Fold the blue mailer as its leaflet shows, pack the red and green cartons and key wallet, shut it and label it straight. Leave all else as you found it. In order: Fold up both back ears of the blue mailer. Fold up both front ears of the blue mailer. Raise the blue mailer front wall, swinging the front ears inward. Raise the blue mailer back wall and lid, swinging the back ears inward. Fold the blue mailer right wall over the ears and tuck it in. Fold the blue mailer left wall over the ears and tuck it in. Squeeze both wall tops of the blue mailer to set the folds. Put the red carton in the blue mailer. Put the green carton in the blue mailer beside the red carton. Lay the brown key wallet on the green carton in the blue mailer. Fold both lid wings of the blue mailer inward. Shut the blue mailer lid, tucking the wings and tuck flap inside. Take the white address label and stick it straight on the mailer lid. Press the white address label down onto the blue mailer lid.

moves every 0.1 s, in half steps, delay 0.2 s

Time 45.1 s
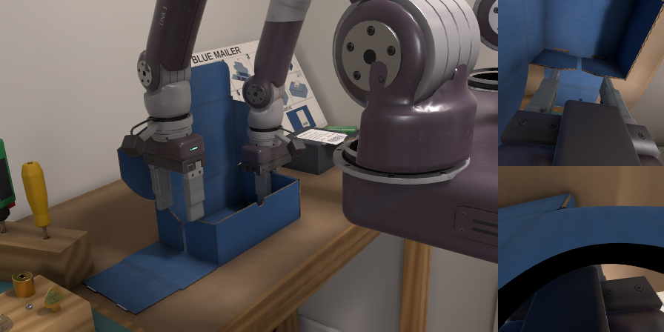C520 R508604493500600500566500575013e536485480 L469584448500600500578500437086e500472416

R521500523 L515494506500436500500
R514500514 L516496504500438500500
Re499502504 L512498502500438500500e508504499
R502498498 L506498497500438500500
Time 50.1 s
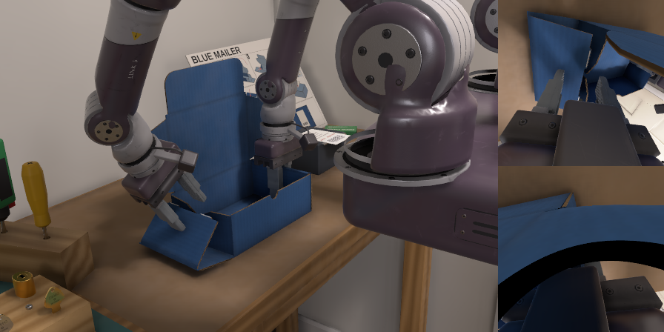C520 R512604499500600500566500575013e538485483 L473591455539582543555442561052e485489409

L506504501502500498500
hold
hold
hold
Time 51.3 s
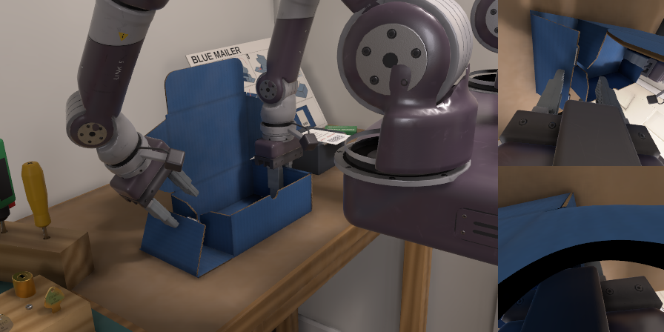C520 R512604499500600500566500575013e539485484 L467585448540580544554441560051e482485402

R504498499493500507500 L493524489495500505500
R504498501493500507500 L500544498493500505500
R502498500495500505500 L507562505491500507500
L513568510491500509500
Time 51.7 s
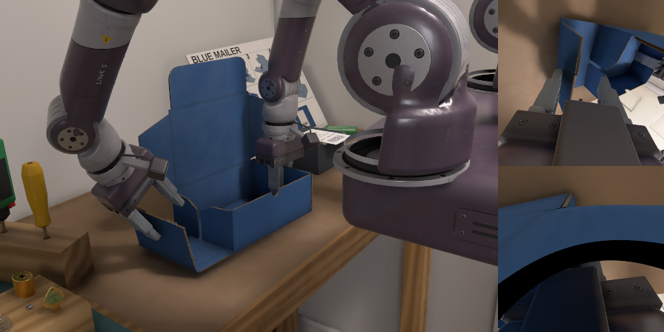C520 R513604499496600495566506575013e540485486 L463589444537583542555444562057e481488402

R502498498498500502500 L513542512
L513510510
L513496510500500502500
R502498498500500500500 L513492510
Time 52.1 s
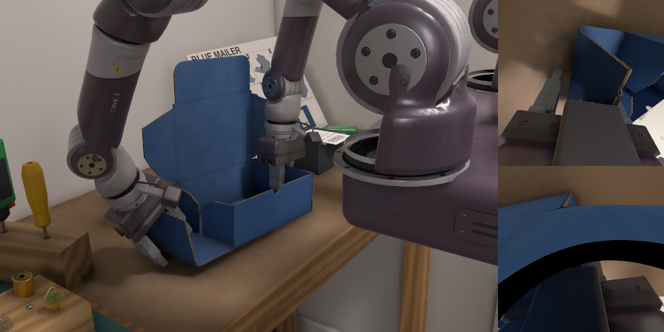C520 R512604499494600494566508575013e541485486 L465601446534586537558450564057e481493406

R500498500503500496500 L513476512502500498500
R500498498507500495500 L512462514505500497508
R501498496507500495500 L520458519507500493500
R498498498507500495500 L525460524509500491514
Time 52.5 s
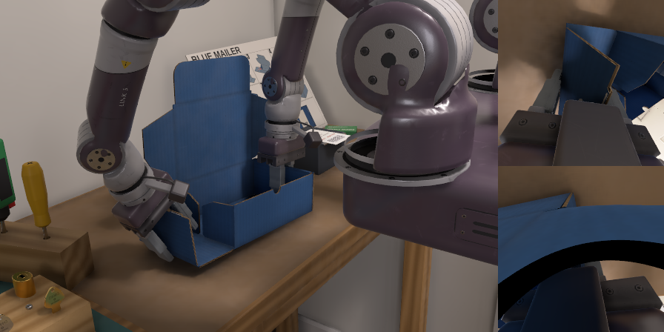C520 R513604499496600496566506575013e540484485 L467597449534586538558449564058e483490406

R498498498505498497500 L528464528509500491500
R498498498502500498500 L528464528509500491510
L528464528511500491500
L528466528512500489504
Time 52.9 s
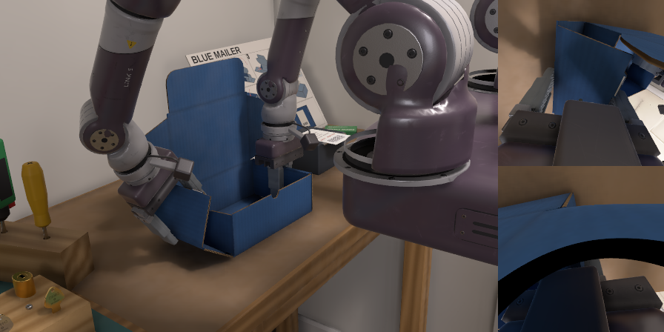C520 R513604499500600500566500575013e538485483 L472589454538582542555443561090e486486407

L528468530512500489500
L528474530512500487490
L521486521512500489500
Re502502500 L513496510509500495493e489502507
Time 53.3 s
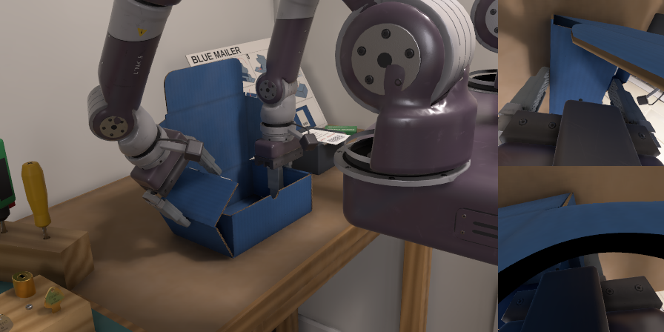C520 R512604499500600500566500575013e538485483 L478582460544576548551435556094e488484408

L506504503497500504500
L504510501484500514494
L506514501477500519500
L508510503475500521500
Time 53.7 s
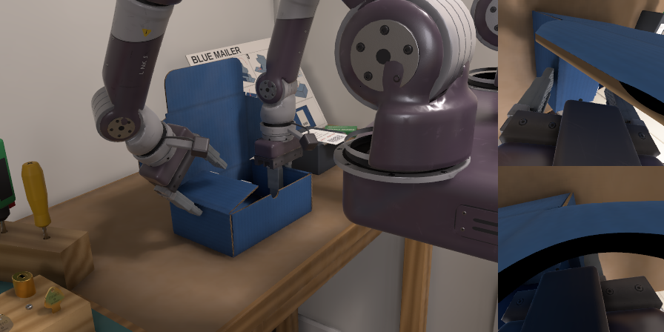C520 R512604499500600500566500575013e538485483 L479582462544575549550434556076e488482411

L506510503475500521500
L504510503477500521500
L504510501477500521500
L504508501477500523500
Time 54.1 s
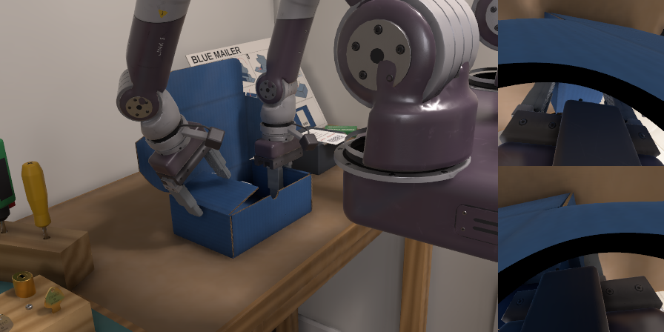C520 R512604499500600500566500575013e538485483 L480585463531589534559454566076e494478416

L502510498477502521500
L500514498479502519496
L497528495484500516500
L495542493488500513492
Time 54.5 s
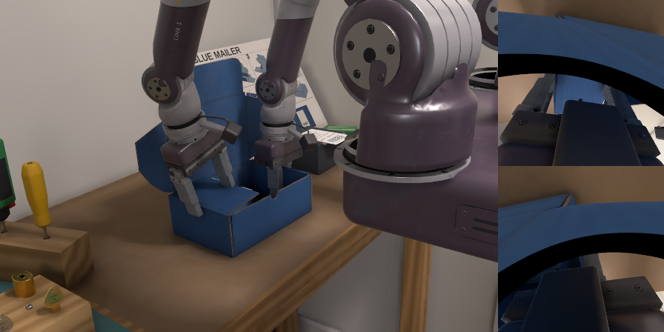C520 R512604499500600500566500575013e538485483 L481588463517597518565476572075e499476422

L497550494488500513500
L497550494486500514490
L499550494486500512500
L501554494488500511490
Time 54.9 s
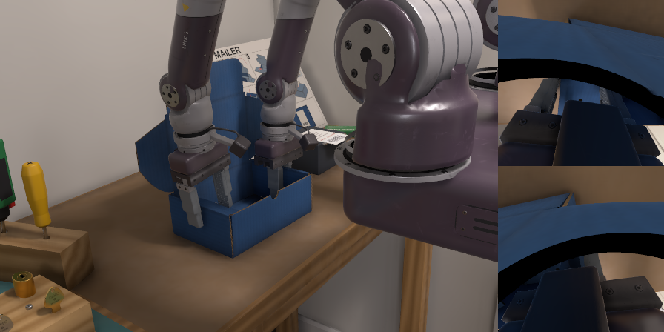C520 R512604499500600500566500575013e538485483 L479597462506600507566490574056e499482428

L497534494493500507494
L497518492498500502490
L493508489500500500486
L493500491500500500476
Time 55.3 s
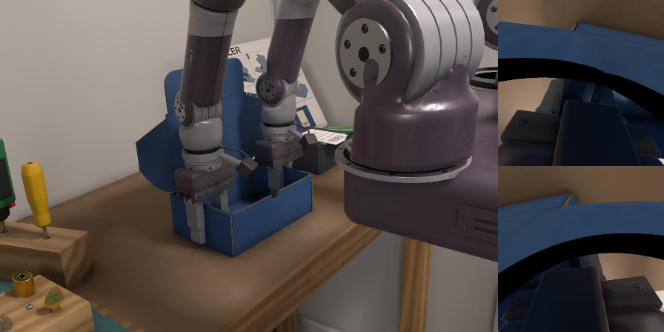C520 R512604499500600500566500575013e539485483 L478605461500600500567500574045e499488431

L491500489500500500500
L492500487498500502490
L495500491493500507491
L499498494488500511490
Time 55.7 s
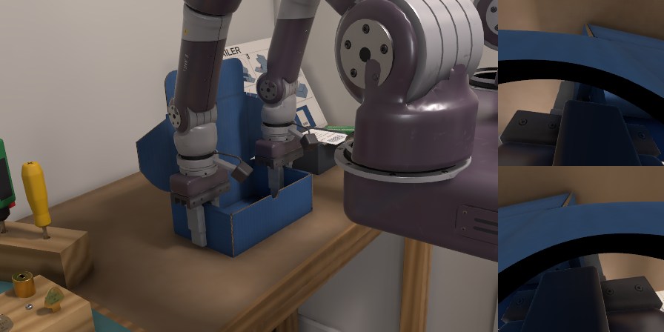C520 R513604499500600500566500575013e538485483 L476605459501600501567498574019e498488429

L499498494486500514492
L497498492481500518492
L497500494479500517493
L497500495479502519492
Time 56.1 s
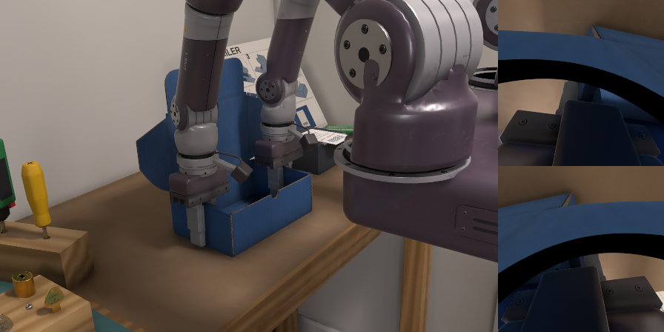C520 R512604499500600500566500575013e539485484 L475605458496600495567507574015e500488431

L499504496481502518492
L501508494484500514491
L501508494486500514491
L501506494486500514491
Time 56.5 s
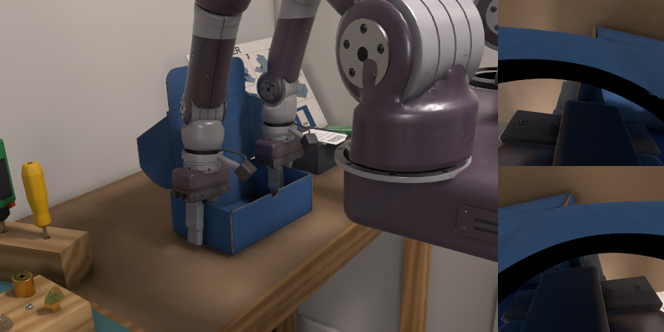C520 R513604499499600499566501575013e539485484 L475605457491599490566514573019e501489432

hold
L501506496
hold
hold
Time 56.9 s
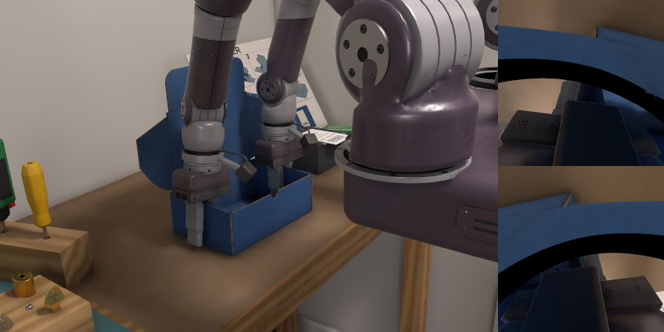C520 R513604499499600500566501575013e539485484 L475605457490599489566514574019e501489432

L503502496491502507515
L505498497495502503500
L502478498500498502500
R502498498500500500521 L502456500502498500500
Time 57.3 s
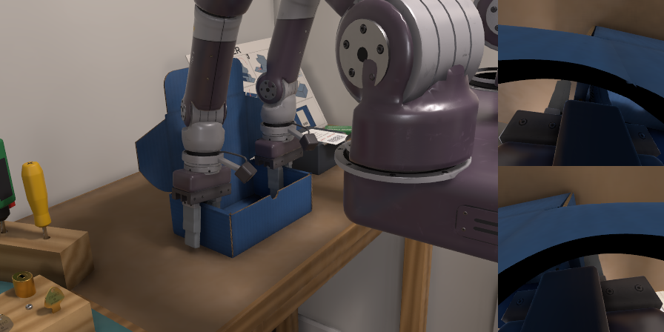C520 R512604499500600500566500575013e538485483 L475605457491599489567514573034e501489432

R504496499500502500500 L502446500
R504492499502504498500 L502448498502500500500
R504472501509502493500 L504448501500500500500
R502450500514500490500 L504448503
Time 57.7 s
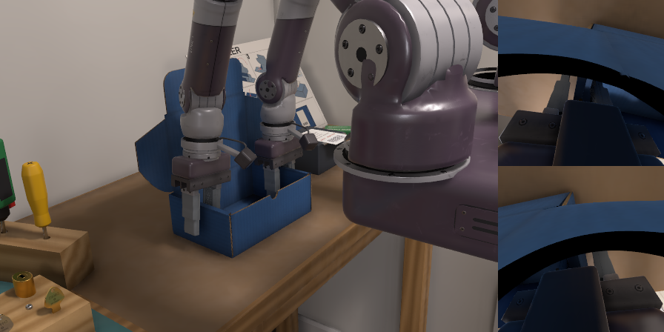C520 R513604499500600500567500575034e539484483 L475597458491599491566513574034e503481429

R500436498512500489500 L502450502498500502500
R500432498509500491500 L502454500
R498428498507500493500 L502470500
R499434496
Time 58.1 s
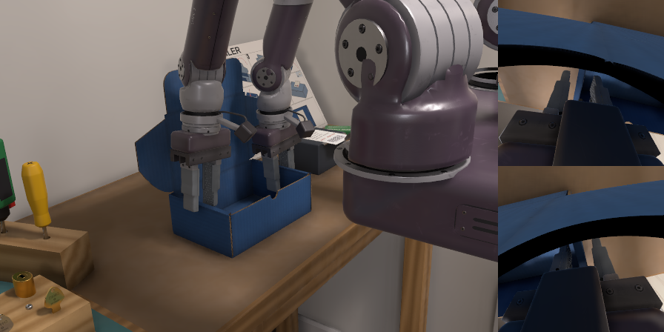C520 R513593499507599508567490574034e540475477 L476586458491599490566514574034e505473427

R499460496 L502498498
R500486498500500498500
hold
hold
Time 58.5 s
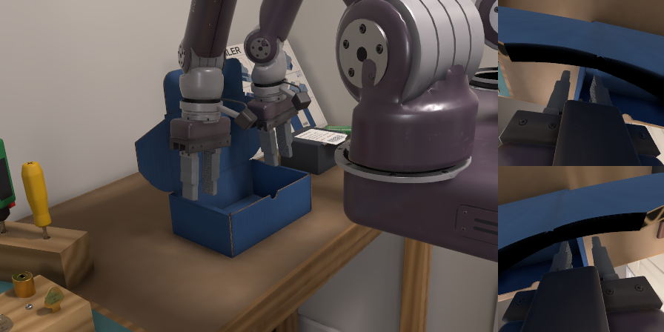C520 R512582498509599510566487573034e543469475 L476583458491599490566514574034e506473426

hold
R502498498500500500466 L502498498500500500466
hold
hold
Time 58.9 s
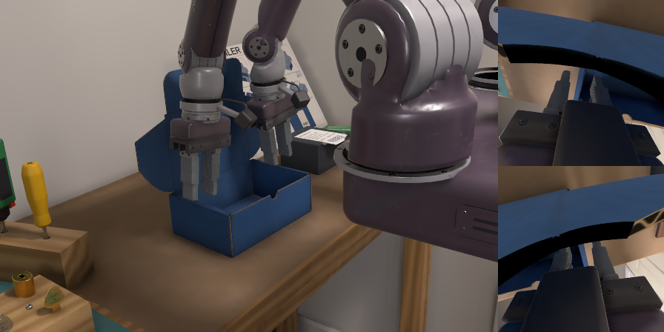C520 R512582498510599510566486573034e543469475 L476583458491599490566514574034e506473426

hold
R500508498 L502508498
R498522498 L502522500
R499528496 L502528500
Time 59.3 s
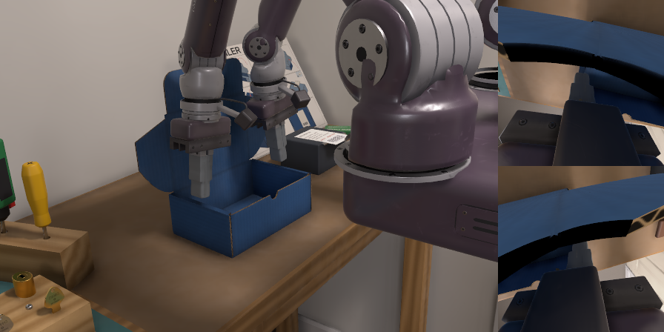C520 R512582499510599510566486573000e542470475 L476583458491599490566514574000e505473427

R500522498 L502522500
R502520498 L502522498
R502526498 L500528498
R502528500 L500532498
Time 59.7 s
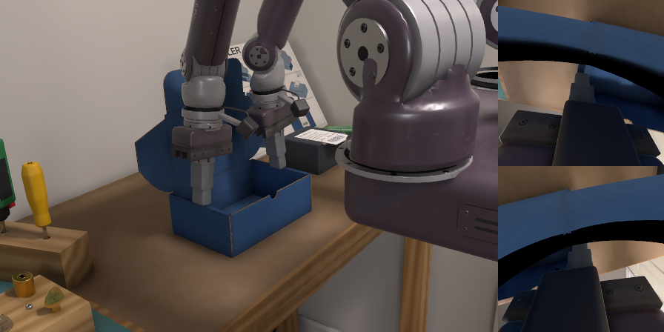C520 R512586498509599511566486573000e541472476 L476587459490599490566514574000e505476428

hold
hold
R502532500 L500534498
R502536500 L500538498
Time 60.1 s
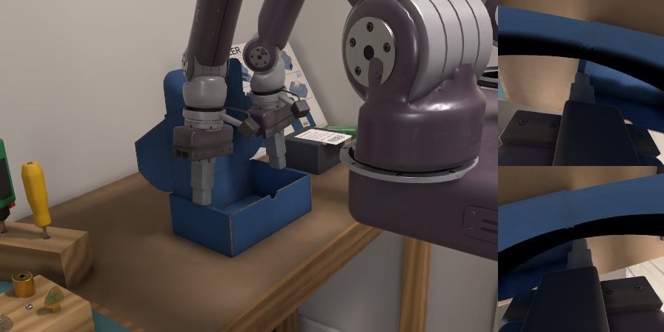C520 R512586498509599511566486573000e540473476 L476587459490599490566514574000e505476429

R495504505500500500510 L495504505500500500500
R495504505498500500505
hold
L502504498
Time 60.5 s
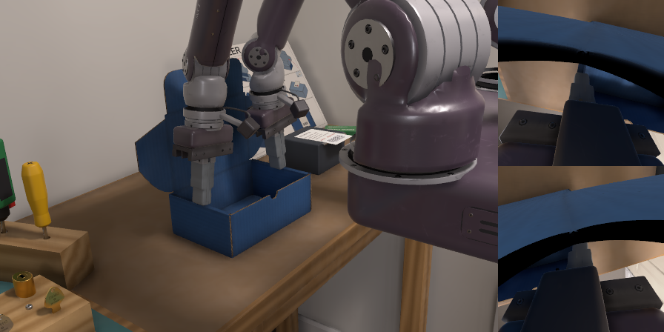C520 R511586499510599511566485573003e541473475 L475587460489599489566515574000e505476428

hold
R502504498500500500500
R502486498 L503484496
R505460497 L503456494
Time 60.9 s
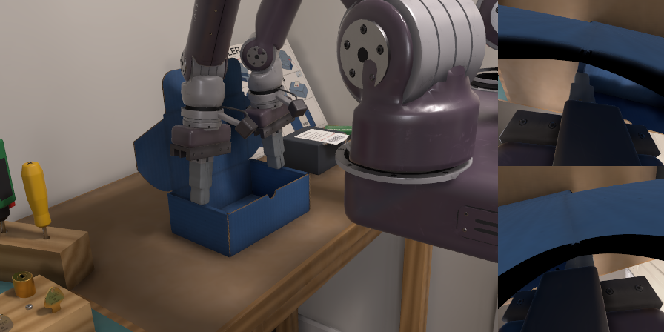C520 R511586499510599511566485573000e541473476 L475587460489599490566515574000e505476428

R515444496499494504500 L507440479506506499500
R529446492499486510500 L512444455512516500500
R548452488498474518500 L515452433520526501500
R562456486495462524500 L519456418524534499500
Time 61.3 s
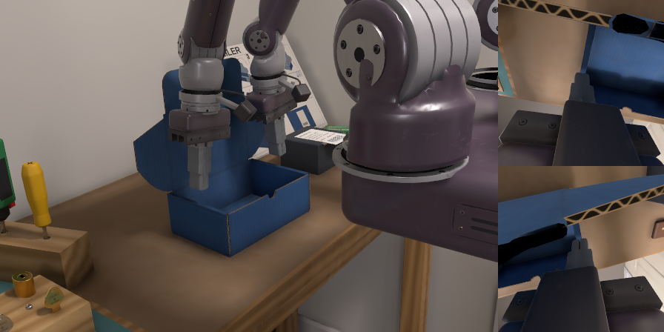C520 R514577498506599511563488577000e547464473 L476577455489599495570511570000e508465421

R569462485495458525500 L520462416524536499500
R566466487497460524500 L517466422522532499500
R566466489497462522500 L517468422520530499500
R570464487495460524500 L520466416522532499500
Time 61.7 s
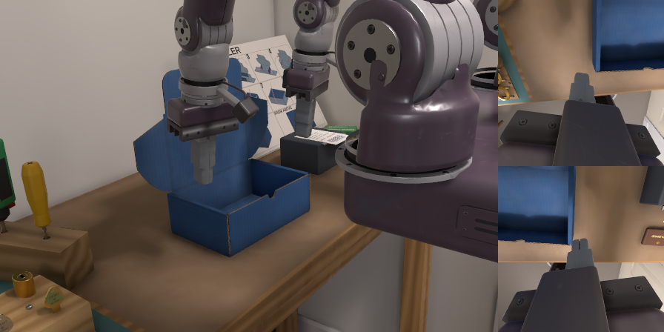C520 R528568495484599506539500592000e564451472 L480568438491598516586499551000e512453402

R577462482495456525500e606496460 L524464412526534500500e547488405
R580460479494454527500e580488473 L526462411527536498500e528478429
R569464481495458525500e554482489 L521464420524534499500e513476449
R538480491496474516500e526488502 L510478457516522500500e504484474
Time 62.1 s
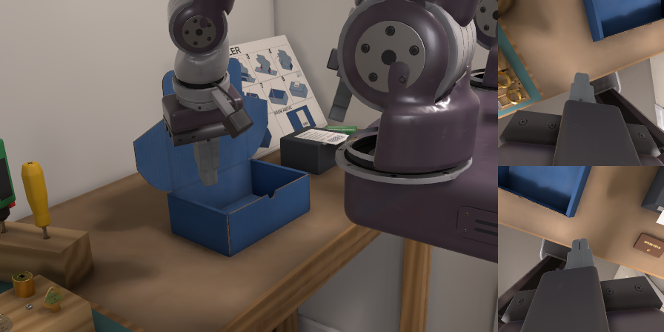C520 R544560492464593495508508599000e586449464 L485560419498593536596491527000e521449382

L502494488
hold
hold
hold
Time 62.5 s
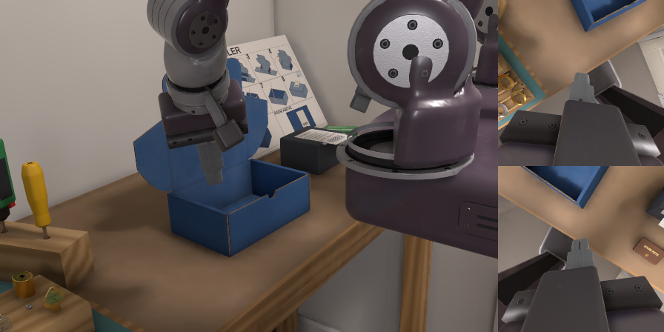C520 R549557491459591490496509599000e589447464 L486557413502590543598490517000e522447378

hold
B502496503
L500500500 B506484512
B511470523
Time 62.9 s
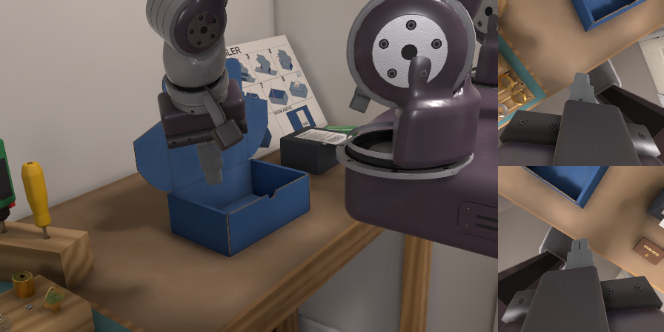C520 R549557491459591490496509599000e589447465 L486557413502591542598490517000e522447379

B516458532
B519451537
B520449538
B518453535
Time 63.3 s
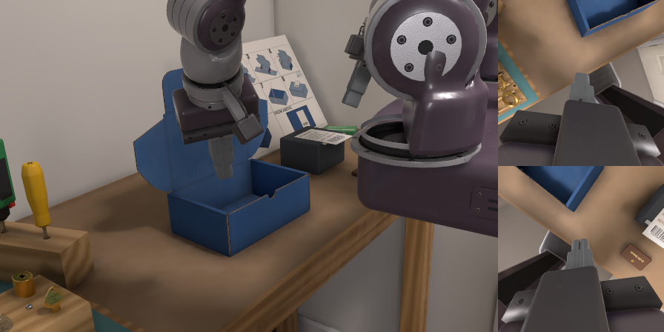C520 R546557505460591486487509599000e589447483 L491557422498591542596490526000e530447391

B515462529
B510475520
B504490508
hold
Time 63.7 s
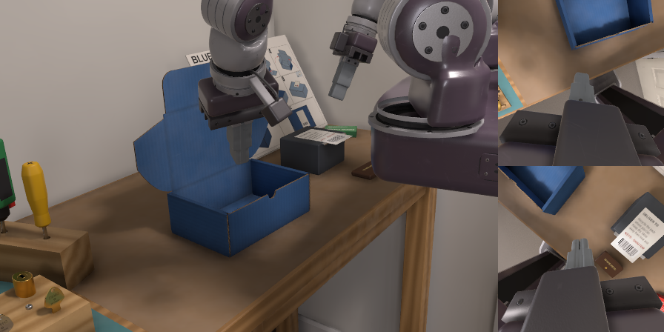C520 R542558520462591482478510597000e587447500 L495557433494591541593490534000e535447404

hold
hold
hold
hold
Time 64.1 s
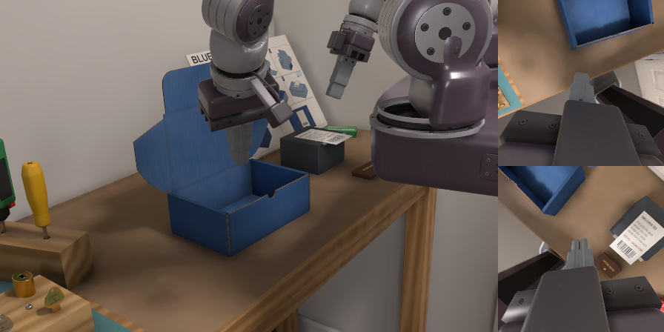C520 R542557518462591483478509597000e587447500 L495557430494590542593490535000e536447404

hold
hold
hold
R500498498
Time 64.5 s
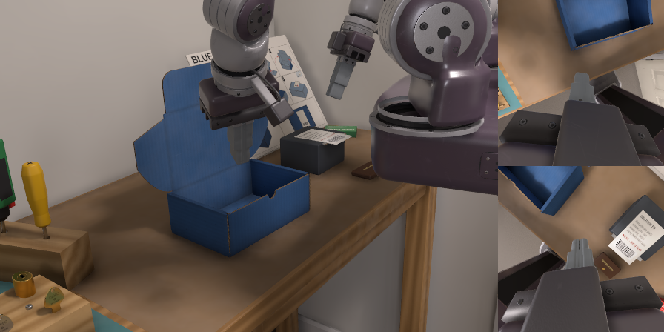C520 R542558520462591482478510597000e587447500 L495557432494591542593490535000e536447404

R503500505500504500540
R523510525497526495540e495494520 Le500500500
R544520546491550489540e492490541 Le500500500
R553524558490560486540e493494552 Le500500500
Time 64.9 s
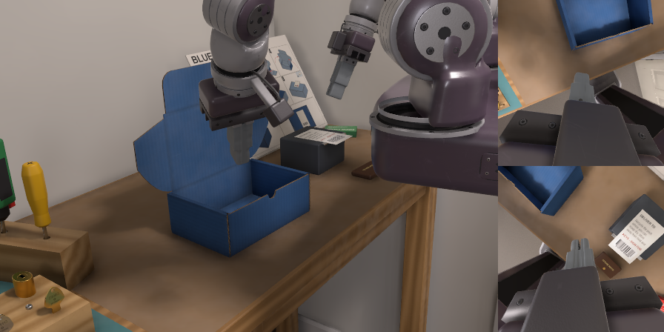C520 R544558522461591485486511598033e586447502 L495557431494591542593490535000e536447404

R554526560492562487540e499502548
R555526558492562487514e504504545
R555524556490562485500e506506545 Le498498500
R557524558488564482500
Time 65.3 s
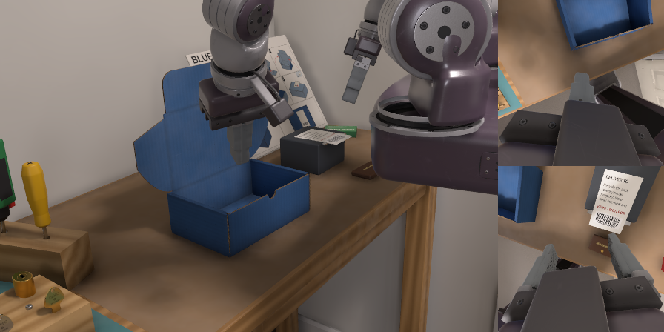C520 R555564534465593494531518593085e586447513 L495557432494591542593490534000e535447404

R557526558488564482500
R557524558488562482500
R555524558488562482500
R555524558488562482500
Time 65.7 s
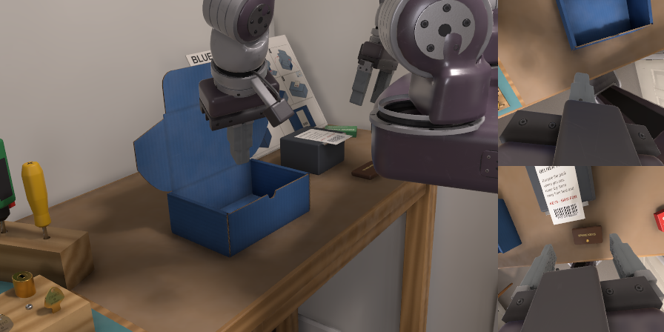C520 R567569547475597499572520567085e588449525 L495557431494591542593490534000e535447404

R555524558490562483500
R555524558492562485500
R555524558496562485500
R555524558496562485500
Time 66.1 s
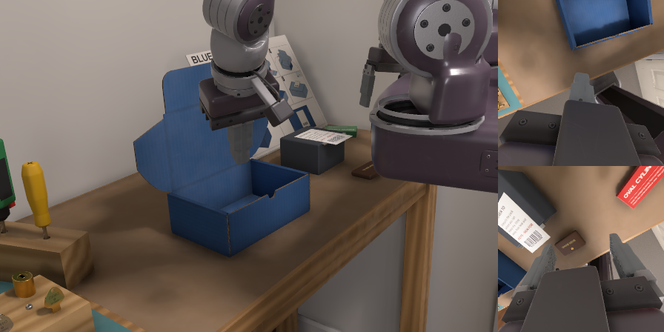C520 R579574559486599499596514526085e590452537 L495557432494591542593490534000e535447404

R553524556498562486500
R553524556500562484500
R549522553500558486500
R532512535501538492500
